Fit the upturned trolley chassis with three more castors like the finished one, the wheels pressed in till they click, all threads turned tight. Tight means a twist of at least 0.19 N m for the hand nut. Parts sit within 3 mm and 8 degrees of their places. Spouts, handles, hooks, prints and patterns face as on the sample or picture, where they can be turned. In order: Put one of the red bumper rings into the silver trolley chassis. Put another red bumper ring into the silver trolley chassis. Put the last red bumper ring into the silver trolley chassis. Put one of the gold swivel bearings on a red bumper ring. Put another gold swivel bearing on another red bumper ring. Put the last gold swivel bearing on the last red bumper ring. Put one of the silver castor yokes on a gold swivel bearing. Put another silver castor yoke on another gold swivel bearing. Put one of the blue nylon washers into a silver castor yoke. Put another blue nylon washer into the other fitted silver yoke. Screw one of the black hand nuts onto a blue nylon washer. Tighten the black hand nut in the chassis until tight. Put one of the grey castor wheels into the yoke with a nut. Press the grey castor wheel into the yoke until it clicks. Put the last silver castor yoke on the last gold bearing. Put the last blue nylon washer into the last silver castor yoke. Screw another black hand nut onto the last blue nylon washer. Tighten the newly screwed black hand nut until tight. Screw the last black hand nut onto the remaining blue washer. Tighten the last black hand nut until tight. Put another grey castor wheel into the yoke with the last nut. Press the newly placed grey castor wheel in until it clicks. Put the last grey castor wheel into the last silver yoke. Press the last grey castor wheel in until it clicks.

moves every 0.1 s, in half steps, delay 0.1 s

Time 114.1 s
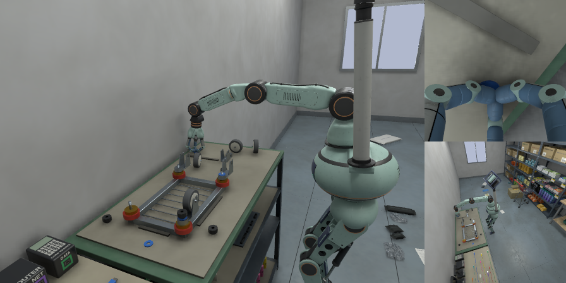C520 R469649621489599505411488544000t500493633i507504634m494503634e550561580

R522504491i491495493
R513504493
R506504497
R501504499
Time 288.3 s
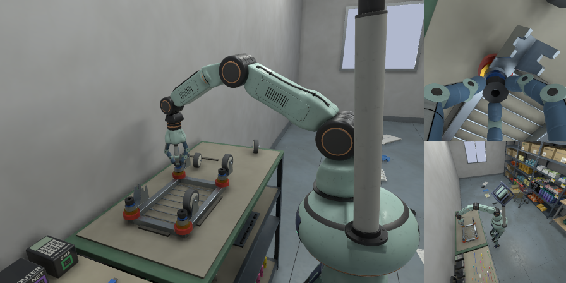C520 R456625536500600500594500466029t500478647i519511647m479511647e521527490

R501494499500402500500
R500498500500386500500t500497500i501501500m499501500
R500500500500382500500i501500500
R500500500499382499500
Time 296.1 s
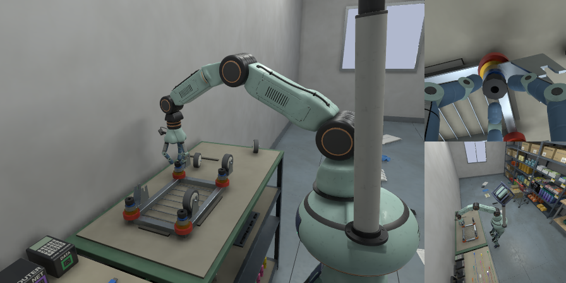C520 R456624536500600501588499547036t500474647i522513646m477513646e521527490

R500500500499382501500
R500500500500380500500
R500498500500382500500
R500500500499382499500
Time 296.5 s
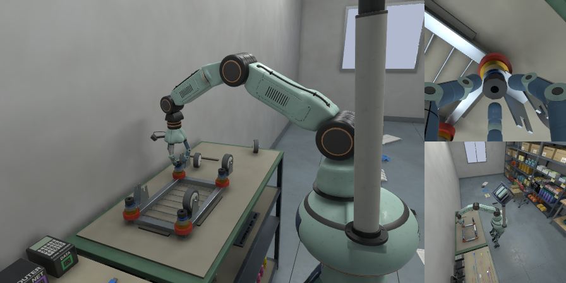C520 R456624536500600501519499598037t500473646i523513646m477513646e521527490

R501500501499384499500
R500500500500382500500
R500500500500382500500
R500500500500382500500
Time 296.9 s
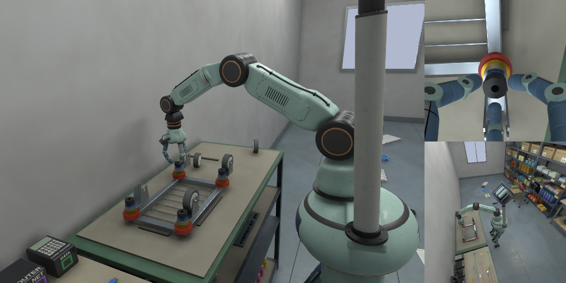C520 R457624536500600500436500577037t500473646i523513646m477513646e521527490

R500500500499382499500
R500500500499380499500
R500500500500380500500
R500500500500382500500
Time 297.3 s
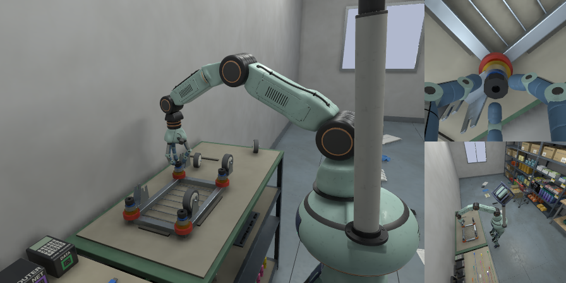C520 R457624536501600500400501499037t500473646i523513646m477513646e521527490

R500500500500382500500
R500500500500382500500
R500500500499382499500
R500500500499382499500
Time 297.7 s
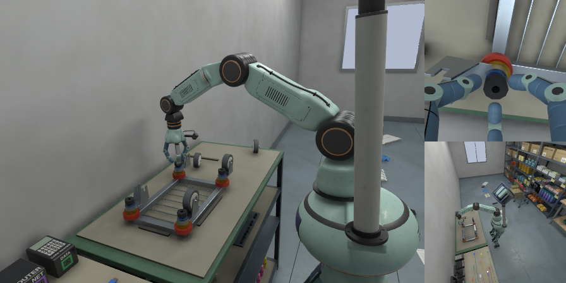C520 R457624536500600501437501422037t500473646i523513646m477513646e521526490

R500502500499382501500
R500502500499380501500
R500506500500380500500
R500510500500390500500
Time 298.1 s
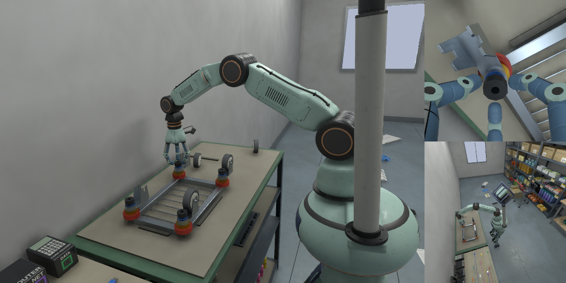C520 R457624536500600500521500402037t500473646i523513646m477513646e521527490

R500508500500432500500
R500502500500476500500
hold
hold
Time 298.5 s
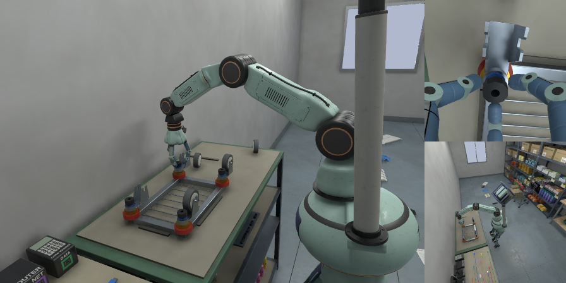C520 R457626536500600500568500426037t500473646i523513646m477513646e521528490

R500500500500504500500t500505500i496498500m504498500
R500500500500506500500
R500500500500506500500t500505500i496498500m504498500
R500500500500504500500t500505500i496498500m504498500
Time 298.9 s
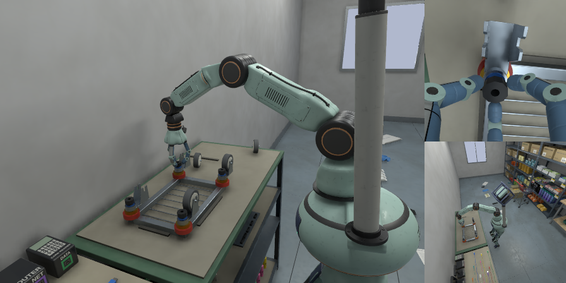C520 R457626536500600500566500425031t500477646i520512646m479512646e521528490

R500500500500504500500t500499500i499499500m500501500
R500500500500512500500t500504498i495497497m506497497
R500502500500550500500t500509496i489494495m511493495
R500502500500588500500
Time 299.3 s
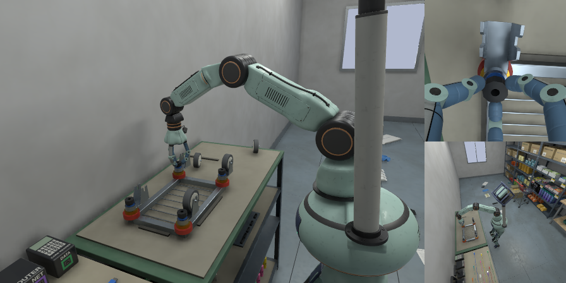C520 R457625536500600500562500422029t500478647i519511646m480512647e521527490

R500500500500606500500t500508497
R500500500500610500500t500509497i488495495m510492495
R500500500501610499500t500510496i487494494m512491494
R500500500501612499500t500511495i485493493m513490493
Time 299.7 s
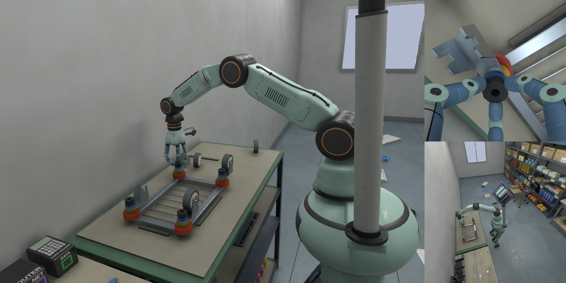C520 R457626536500600500494500400026t500479646i518510646m482511646e521528490

R500500500500610500500
R500500500500612500500
R499500501500610500500
R499500501500612500500
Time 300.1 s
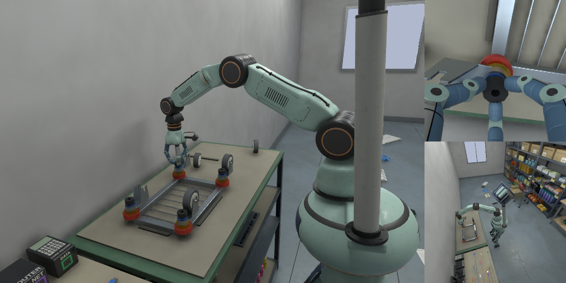C520 R457626536500600500422500437026t500480646i518510646m482511646e521528490

R499500501501612501500
R499500501503612500500
R500500500501612499500
R501500501500612500500
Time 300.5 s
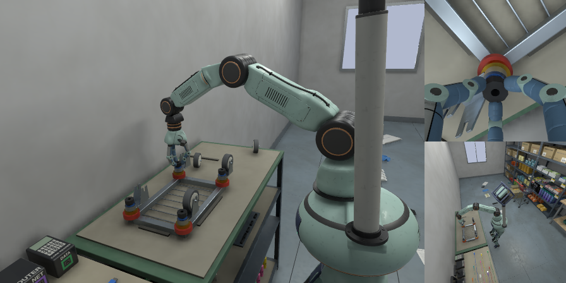C520 R456626536500600501401500515026t500479646i518510646m482511646e521528490

R500500503500610500500
R501500501500612500500
R501500501501612501500
R501500501501612501500i485495493m512490493
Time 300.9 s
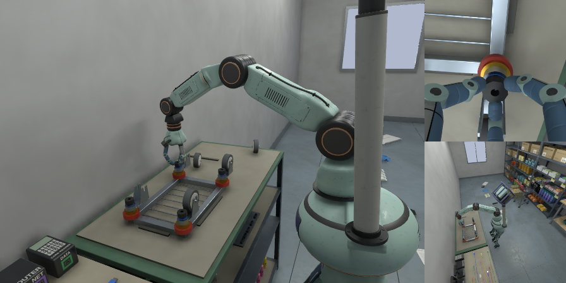C520 R456626536500600500444500583026t500479646i518510646m482511646e520528490

R500500500500610500500
R501500501500612500500
R501500501500610500500
R501500501500610500500
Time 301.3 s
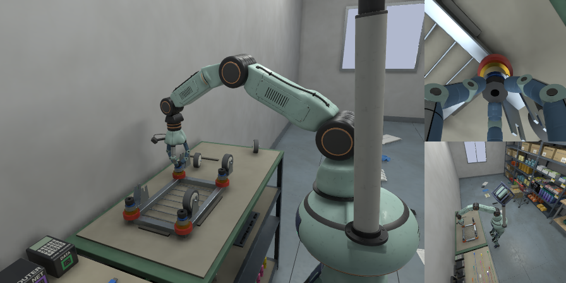C520 R456626536500600500524500597026t500479646i518510646m481510646e521528490

R500500500501612499500
R500500500501612499500
R500500500500612500500
R500500500500612500500
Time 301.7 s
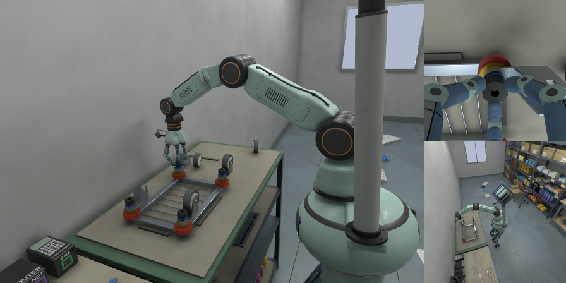C520 R456626536500600500588499548026t500479646i517510646m481510646e520528490

R500500500501610499500
R500500500503602500500
R500500500501564501500
R500500500500524500500
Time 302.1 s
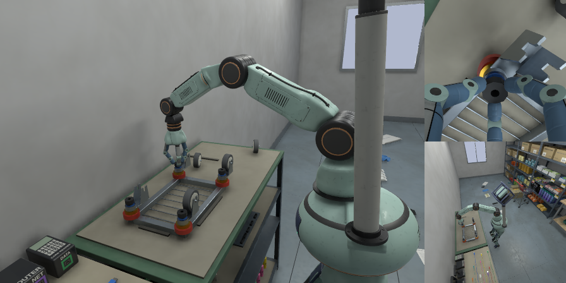C520 R456626536500600501595500470026t500479646i517511646m481510646e520528490

Ri487493494m514491493
hold
Rt500508497i490495496m511493495
R500498500t500503499i496498499m504497499
R500496500500498500500t500499500i501501500m499500500
